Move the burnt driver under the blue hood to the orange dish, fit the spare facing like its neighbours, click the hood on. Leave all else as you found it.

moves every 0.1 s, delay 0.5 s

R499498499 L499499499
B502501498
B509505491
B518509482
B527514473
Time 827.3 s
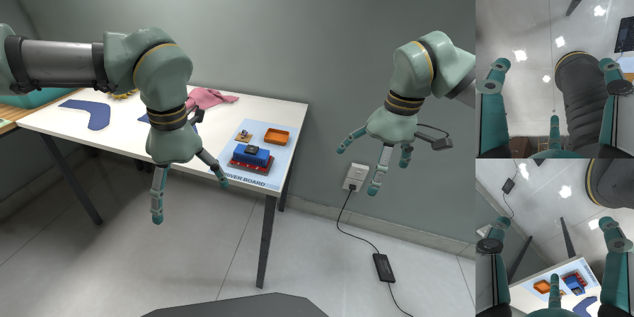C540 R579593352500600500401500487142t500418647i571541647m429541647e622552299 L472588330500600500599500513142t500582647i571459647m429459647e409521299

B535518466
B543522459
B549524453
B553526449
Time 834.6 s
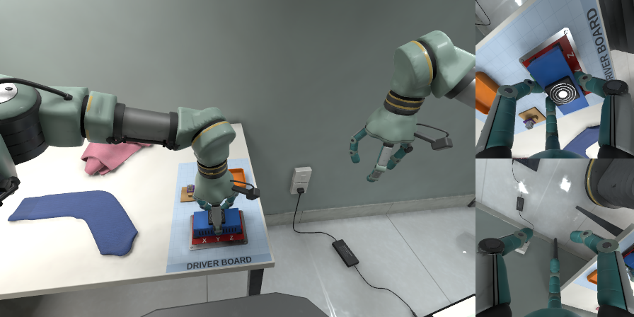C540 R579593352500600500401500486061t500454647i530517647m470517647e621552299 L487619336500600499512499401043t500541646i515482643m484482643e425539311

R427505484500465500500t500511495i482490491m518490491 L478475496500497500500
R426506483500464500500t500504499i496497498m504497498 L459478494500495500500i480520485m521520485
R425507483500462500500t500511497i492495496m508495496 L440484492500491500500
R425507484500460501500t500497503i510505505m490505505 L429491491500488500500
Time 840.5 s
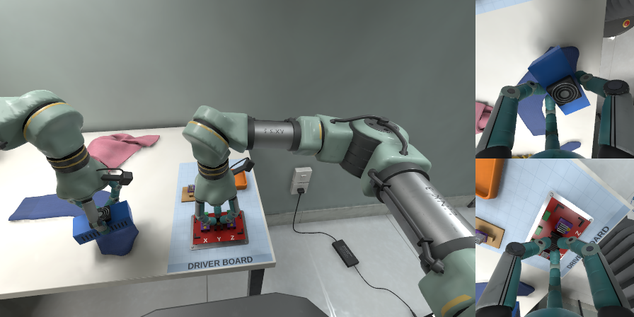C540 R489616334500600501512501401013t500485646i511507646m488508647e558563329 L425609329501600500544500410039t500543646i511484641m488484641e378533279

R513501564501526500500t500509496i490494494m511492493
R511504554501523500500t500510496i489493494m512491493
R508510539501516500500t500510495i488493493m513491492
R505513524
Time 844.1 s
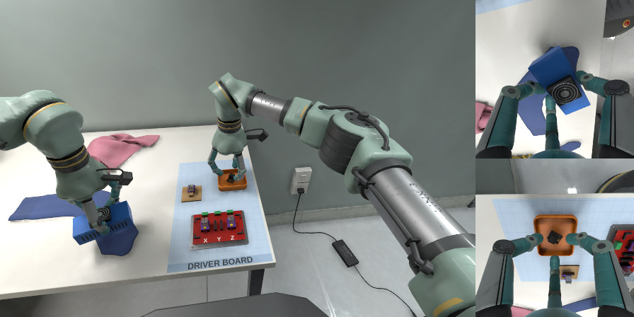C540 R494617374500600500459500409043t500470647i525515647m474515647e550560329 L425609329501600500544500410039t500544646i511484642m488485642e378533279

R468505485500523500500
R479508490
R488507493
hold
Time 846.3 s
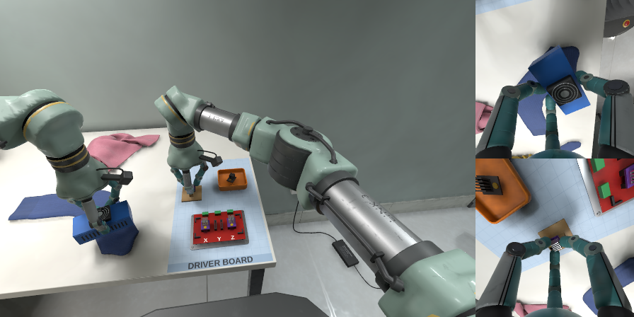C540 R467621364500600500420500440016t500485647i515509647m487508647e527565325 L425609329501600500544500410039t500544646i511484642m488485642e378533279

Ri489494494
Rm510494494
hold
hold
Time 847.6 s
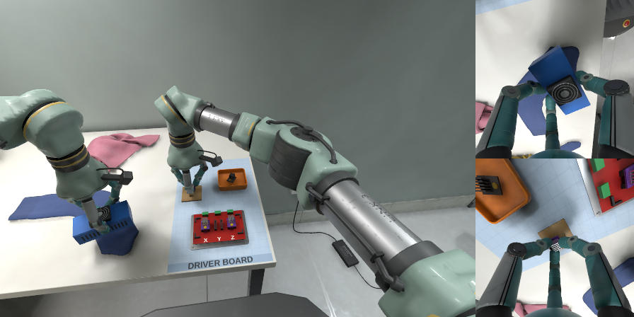C540 R467621363500600500420500440012t500487646i513508646m488507646e527565325 L425609329501600500544500410039t500544646i511484642m488485642e378533279

R508484489500471500500
R508492488500460500500
R509495488500454500500
R510497486500451500500
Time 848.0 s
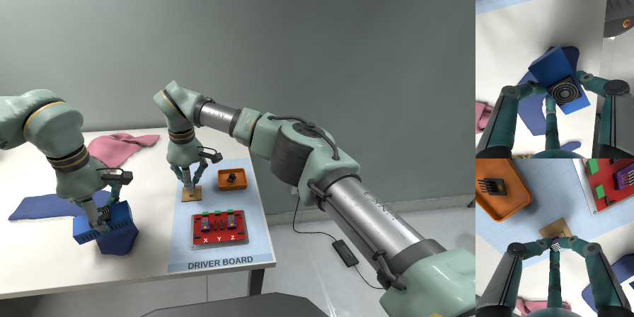C540 R468617363500600501420500440012t500487646i513508646m488507646e527563325 L425609329501600500544500410039t500544646i511484642m488485642e378533279

R512498485500451500500
R512498483500450500500
R513498483500451500500
R513498482500450500500e515497503
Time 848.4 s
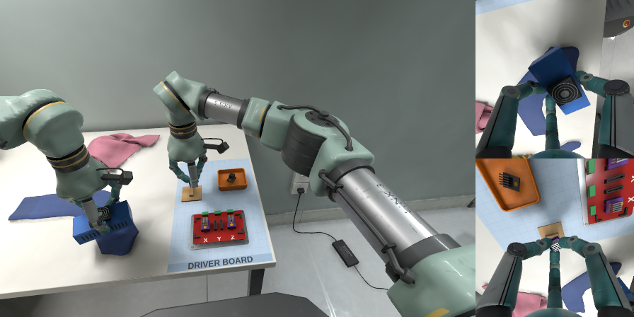C540 R470612360500600501443500418012t500487646i513508646m488507646e532559327 L425609329501600500544500410039t500544646i511484642m488485642e378533279

R513499482500451500500t500508496m511494493
R513499483500450500500
R513499483500450500500
R513498483500450500500
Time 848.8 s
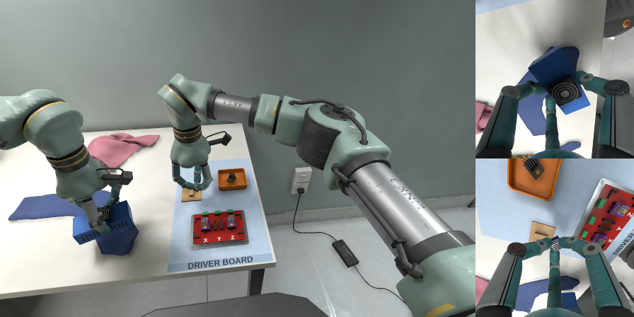C540 R473612355500600501497501400012t500487646i513508646m488507646e538556328 L425609329501600500544500410039t500544646i511484642m488485642e378533279

R513499482500451500500
R513499482500451500500
R513499482500451500500
R512499483500450500500
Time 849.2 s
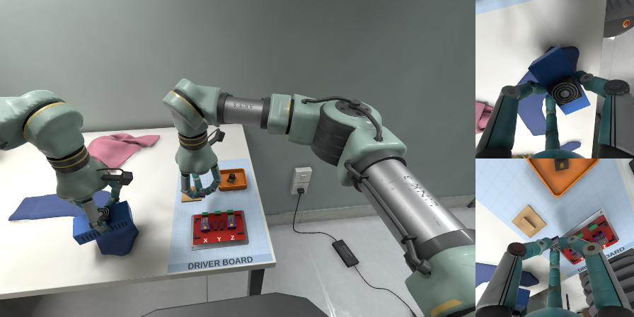C540 R477612349499600501552501414012t500486646i513508646m488507646e545555329 L425609329501600500544500410039t500544646i511484642m488485642e378533279

R512499484500450499500
R511499485500450500500e510493499
R511500486500451500500e510494499
R510500487500453500500e507497500
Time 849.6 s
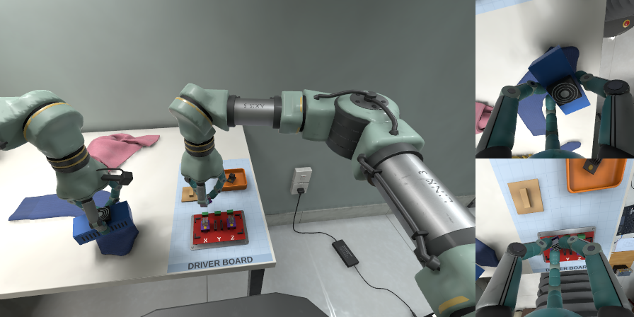C540 R481612344499600501590501456012t500486646i513508646m488507646e550551329 L425609329501600500544500410039t500544646i511484642m488485642e378533279

R509500488500457500500
R509504488500467500500
R509509488500479500500
R507512491500489500500
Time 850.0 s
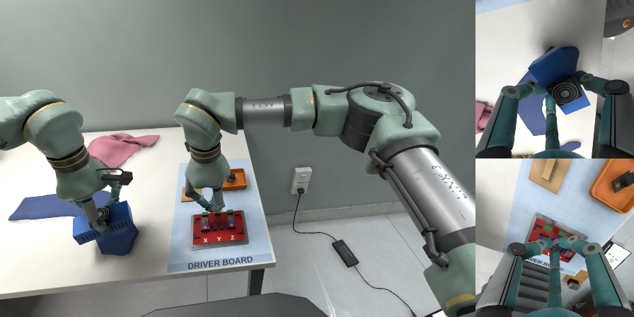C540 R485612339499600500599501512012t500486646i513508646m488507646e554548329 L425609329501600500544500410039t500544646i511484642m488485642e378533279

R504512495
hold
R501504498
hold
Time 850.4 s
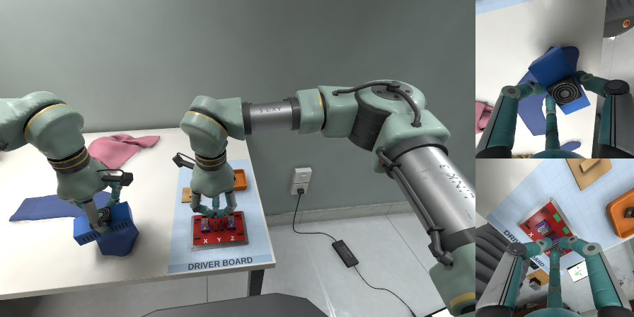C540 R487614335499600500583500555012t500486646i513508646m488507646e557547329 L425610329501600500544500410039t500544646i511484642m488485642e378533279

hold
hold
hold
R501500500
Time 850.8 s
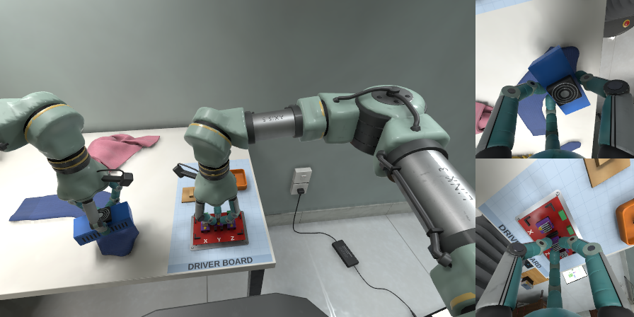C540 R488618334499600500580500560012t500486646i513508646m488507646e558549329 L425610329501600500544500410039t500544646i511484642m488485642e378533279

R501502500500500499500
R501504500
R501504499
R501504499
R501504499
R501506499
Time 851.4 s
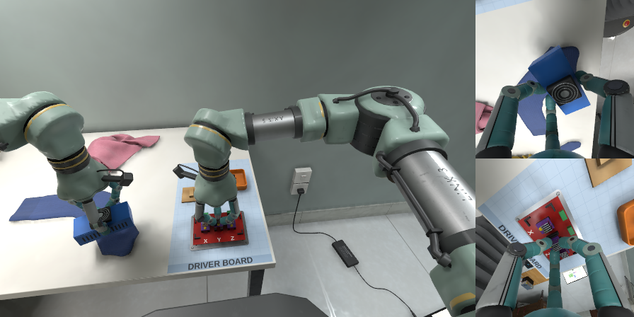C540 R488618333499600500580500560012t500486646i513508646m488507646e558550329 L425609329501600500544500410039t500544646i511484642m488485642e378533279

R501499499
Rt500507497i490493495m511495495 Lt500460484i499526492
hold
hold
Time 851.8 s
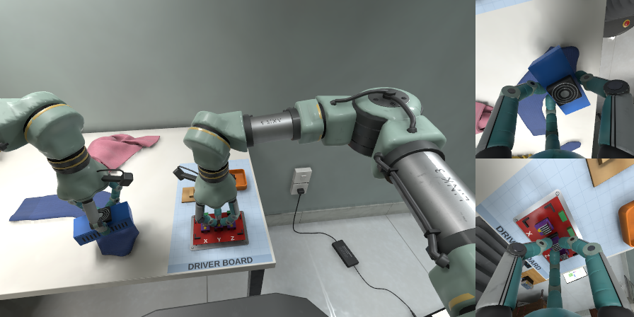C540 R488619334500600500580500560012t500487646i513508646m488507646e558550329 L425609329501600500544500410039t500544646i511484642m488485642e378533279

R501499499
hold
R501498499
R501494499
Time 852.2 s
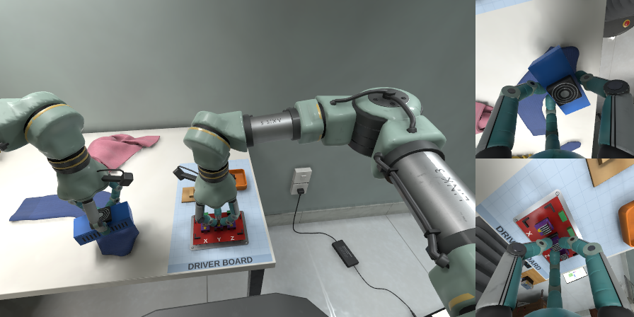C540 R488619334500600500580500560012t500487646i513508646m488507646e558550329 L425610329501600500544500410039t500543646i511484642m488484642e378533279

R501490499
R501490499
R501493499
hold
hold
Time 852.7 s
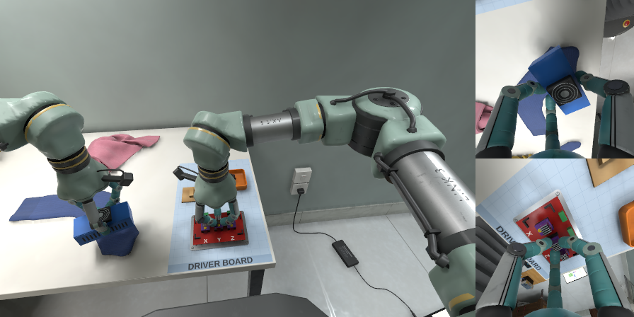C540 R488619334500600500580500560013t500486646i514508646m488507646e558550329 L425609329501600500544500410039t500543646i511484642m488484642e378533279

hold
hold
R501501499501501499500
R501503499501502498500i488494494m510494495
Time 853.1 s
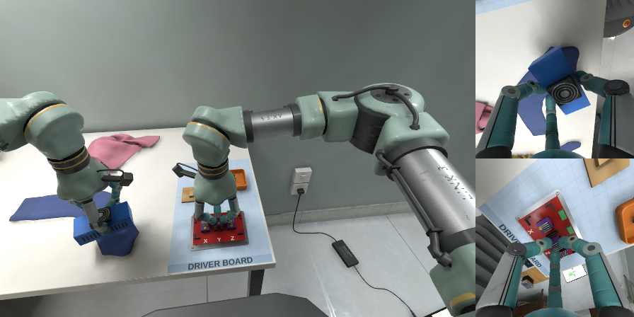C540 R488617334500600500580500560013t500486646i514507646m488507646e558548329 L425609329501600500544500410039t500543646i511484642m488484642e378533279

R500505498501502498500
R500506498
R501505498500501499500
R501505499
R501504499
R501505499
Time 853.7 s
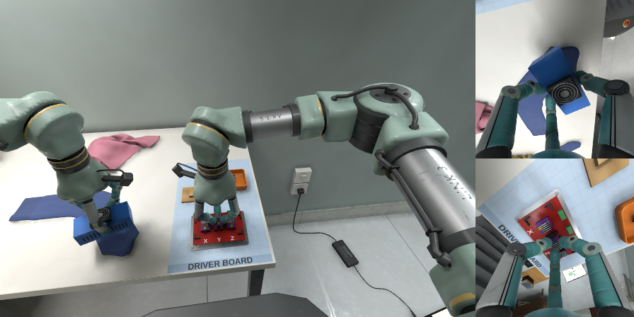C540 R488617334501600501580498560013t500486646i514508646m488507646e557548329 L425609329501600500544500410039t500543646i511484642m488484642e378533279

R502504499
R502503499
hold
hold
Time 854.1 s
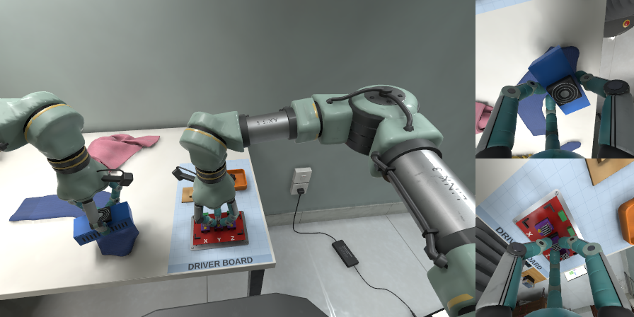C540 R488619333503600501581497558013t500486646i513508646m488507646e556549329 L425610329501600500544500410039t500543646i511484642m488484642e378533279

Rt500505498i493496497m506496497
R501500500t500501500i499499500m501499500
Rt500499500i501501500m499501500
R501499499t500497500i502501500m498501500
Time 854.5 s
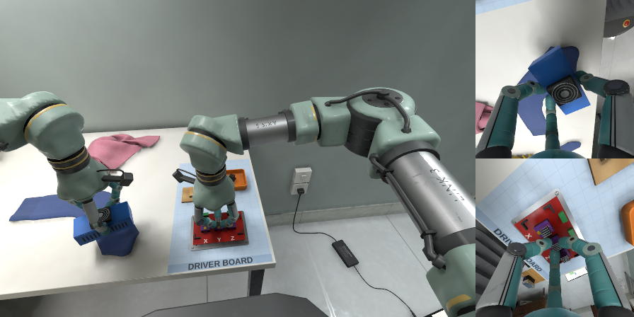C540 R488621333503600501581497558012t500486646i513508646m488507646e556550329 L425609329501600500544500410039t500543646i511484642m488484642e378533279

Rt500496500i503502500m497502500
R501496499i503502500m497502500
R501490499t500498500i502501500m497502500
R501484499t500498500
R501481499
R501482499
R501487499
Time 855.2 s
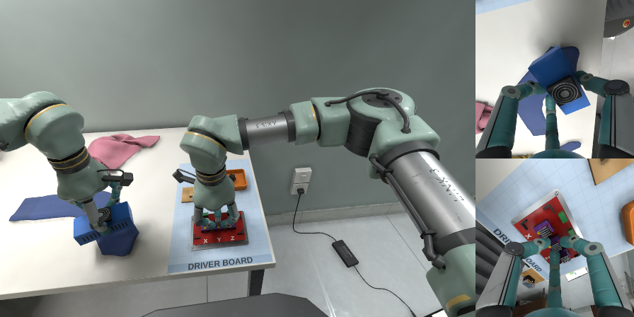C540 R488621333503600501581497558019t500483647i516509647m486508646e556550329 L425610329501600500544500410039t500543646i511484642m488484642e378533279

hold
hold
hold
R506490499t500496500i503502500m496502500 L512499500500502500500
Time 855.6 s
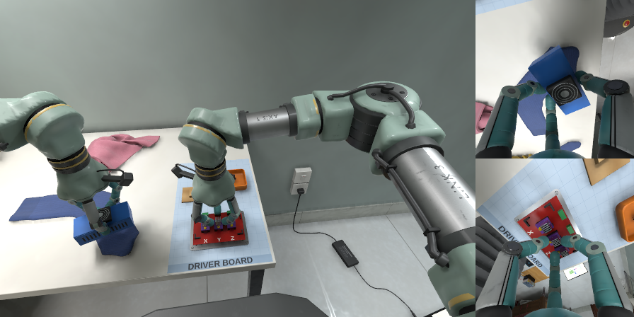C540 R488617333503600501581497558023t500480647i517510647m483510646e556548329 L425609329501600500544500410039t500543646i511484642m488484642e378533279

R513481499t500487500i511506500m489506500 L524499502499504500500
R529474499t500482500i515509500m484509500 L542499504499507501500
R545474499t500486500 L556498506498509501500
R561477500 L569499507498510501500
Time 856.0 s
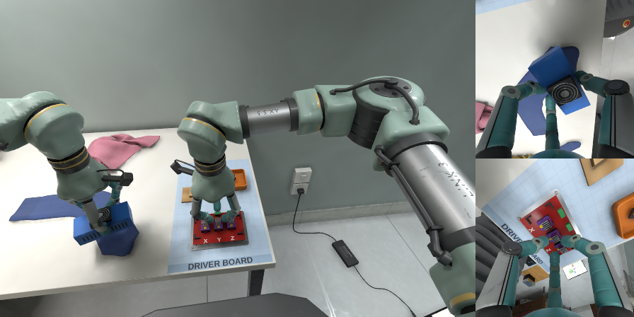C540 R488614333503600501581497558023t500480647i517510647m483510646e556546329 L425609329501600500544500410039t500543646i511484642m488484642e378533279

R571481499m497502500 L576499508497512501500
R576483499 L579500508497512501500
R577484498 L580499508497513500500
R576484499 L579500508498513500500
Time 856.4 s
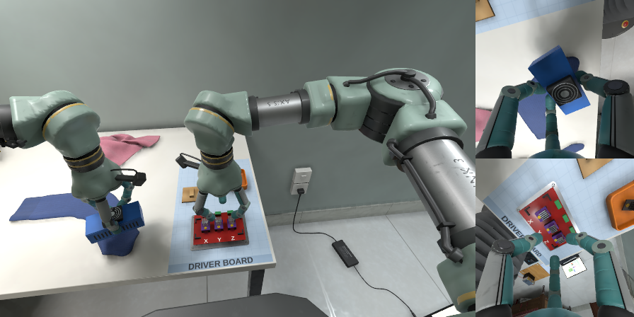C540 R494609333503600501581497558049t500466647i528516647m472516647e560543328 L434610330500600499540499408039t500543646i511484642m488484642e382533283

R575485498 L576500507497513500500
R569486498 L567504506497511500500
R562487498 L554507505496508501500i500526493m501525493
R548489499 L534513504495505501500
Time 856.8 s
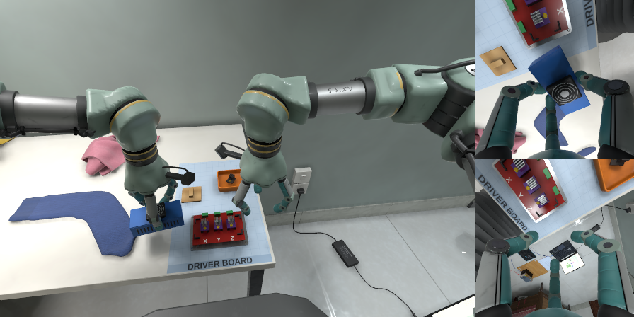C540 R516603334503600501581497558059t500462647i532519647m467519646e581538323 L457610333498600496527496404039t500543646i511484642m488484642e398532297

R535491499 L516515503494502501500
R520494499 L504512502
L499506500498500500500
hold
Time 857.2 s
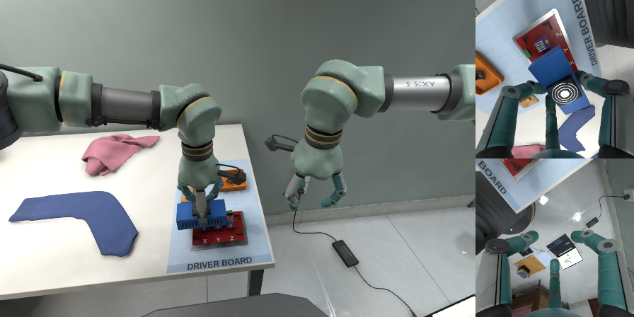C540 R540598334502600501581498558060t500462647i533519647m467519646e603535312 L482611336497600492514493401039t500543646i511484642m488484642e421533308

hold
hold
hold
hold
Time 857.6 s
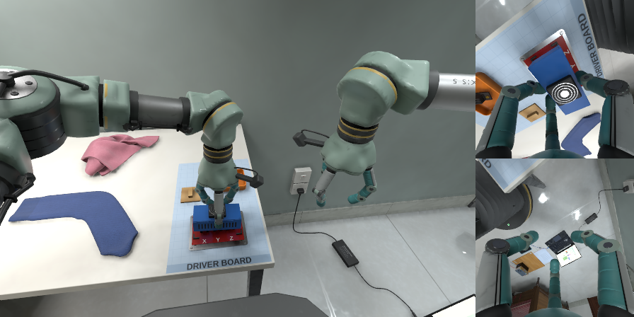C540 R552596334502600501581498558060t500462647i533519647m467519646e613535303 L488615337495599486511487402039t500543646i511484642m488484642e431537312

hold
R497499499 L497498499
hold
R497499499
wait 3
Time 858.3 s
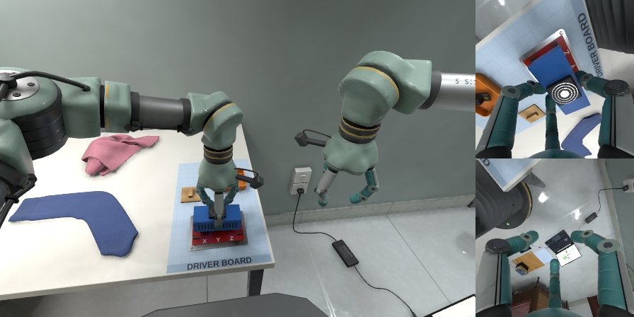C540 R552596334503600501581497558060t500462647i533519647m467519646e614535303 L488616337495599486511487401039t500543646i511484642m488484642e432537312

L499504499
L499509498
L499511498
L500508498
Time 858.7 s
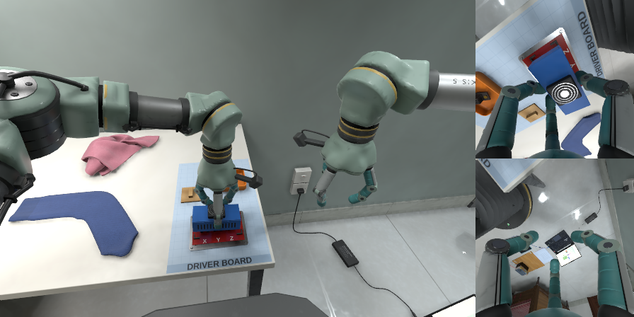C540 R552596334503600501581497558060t500462647i533519647m467519646e613535303 L487615337495599486511487401039t500543646i511484642m488484642e431537312

L501504499
L502501499
hold
L501499499500500499500
L500500499501500497500
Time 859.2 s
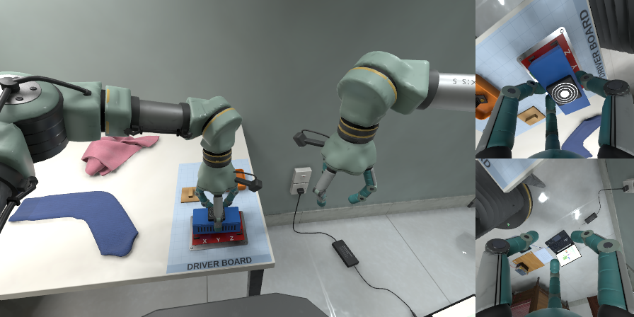C540 R552596334503600501581497558060t500462647i533519647m467519646e613535303 L487618337495599486511487401039t500543646i511484642m488484642e431539312

L499500499501500495500
L498500500
L497500502501502497500
L497500502502502499500
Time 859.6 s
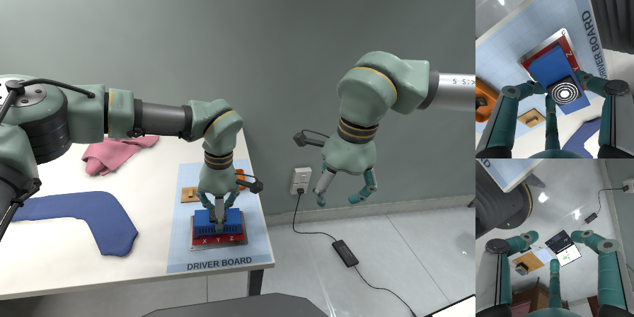C540 R552596334503600501581497558060t500462647i533519647m467519646e613535303 L488619337495599486511487401039t500543646i511484642m488484642e432540312

L498500501505503500500
L498501499508502501500
L498502498510501501500
L498503498508499500500
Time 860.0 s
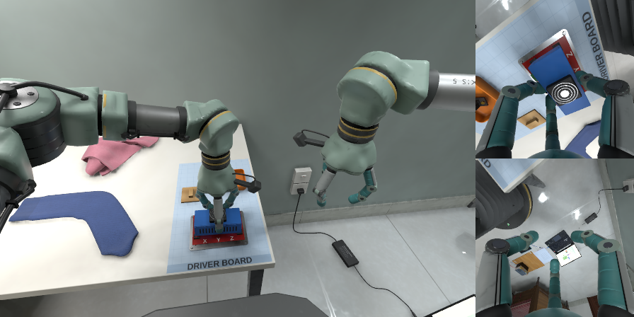C540 R552596334503600501581497558060t500462647i533519647m467519646e614535303 L488620337499599487511487401039t500544646i511484642m488485642e430541312

L498505498
L498508498502499500500
L499511498501499500500
L499514498
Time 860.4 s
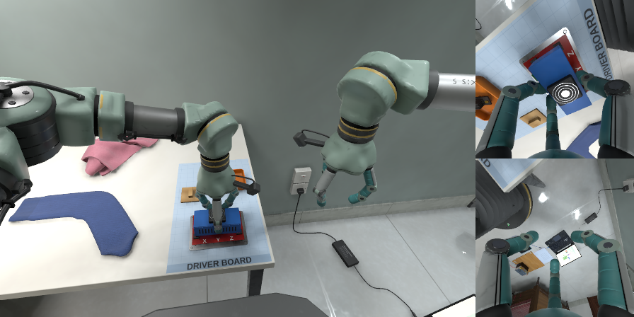C540 R552596334503600501581497558060t500462647i533519647m467519646e613535303 L488620338499600492508493401039t500545646i511485642m487486642e428540312

L499517497500499500500t500460486i485517486m517517486
hold
hold
L499514499501499501500
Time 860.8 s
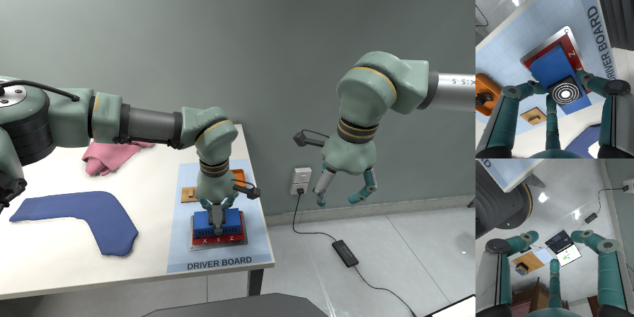C540 R552596334503600501581497558060t500462647i533519647m467519646e613535304 L488620338499600498509498400039t500545646i511485642m487486642e427540312

Lt500463487i488519489m513519488
hold
hold
L499507500
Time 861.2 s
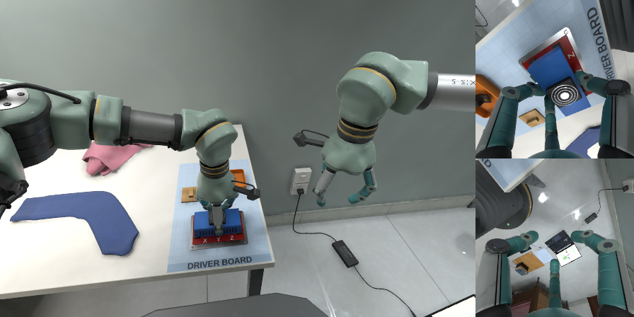C540 R552596334503600501581497558060t500462647i533519647m467519646e613535304 L488621338500600497510497401038t500542645i509483640m490483640e427541313

L499501500
L499497500
L499495500
L499495500
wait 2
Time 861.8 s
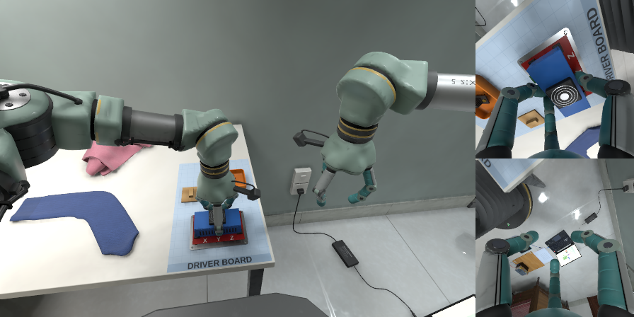C540 R552596334503600501581497558060t500462647i533519647m467519646e613535304 L488622337500600496511496401038t500542645i508483639m491483640e427541313

hold
L499497500t500472492i488512491m512512491
Lt500490499i497505498m504505498
Lt500501500i501500500m499500500
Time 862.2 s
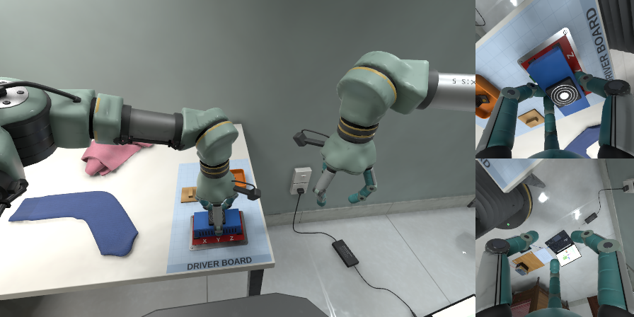C540 R552596334503600501581497558060t500462647i533519647m467519646e613535303 L488621336499600496511496401038t500542645i508482640m491483640e427540311

Lt500503500i502500500m498500500
Lt500503499i503499500m497499500
L499497500t500503499i504498500m496498500
L499489499t500511501i524492505m476492505
